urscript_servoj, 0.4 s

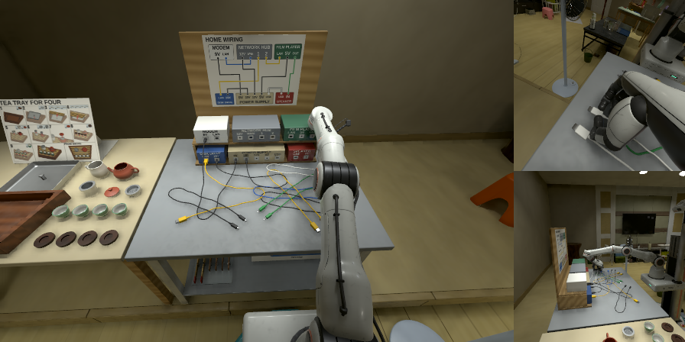R joints 11 65 35 -80 143 114, 678 -245 -1, 5 -31 -95, -100 -7 -3, 2, tips 24 50 154, 26 84 155, 9 62 97, -14 57 87, -30 57 78. Torso joints 378. Base. Head -2 42. Camera 26 153 651, 74 -3 -67, -3 -100 0
servoj([0.1850, 1.1343, 0.6175, -1.4030, 2.4968, 1.9815])
rq_move(252)
set_thumb([0.024, 0.050, 0.154])
set_index([0.026, 0.084, 0.155])
set_middle([0.009, 0.062, 0.097])
set_ring([-0.014, 0.057, 0.087])
set_little([-0.030, 0.057, 0.078])
set_torso([0.378])
set_base([0.000, 0.000, 0.0000])
set_head([-0.0344, 0.7320])

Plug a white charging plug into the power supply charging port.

servoj([0.1851, 1.1318, 0.6087, -1.4203, 2.5165, 1.9614])
rq_move(255)
set_thumb([0.024, 0.052, 0.153])
set_index([0.026, 0.081, 0.155])
set_middle([0.009, 0.062, 0.094])
set_ring([-0.014, 0.060, 0.083])
set_little([-0.030, 0.058, 0.075])
